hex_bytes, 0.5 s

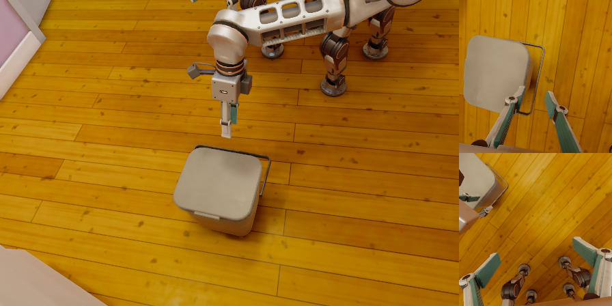R -104 487 752, 0 100 0, -66 0 75, 144. L -88 677 524, -13 98 -14, 28 17 95, 45. Camera 945, -11 84 54, 99 13 0

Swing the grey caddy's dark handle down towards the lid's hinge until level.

done
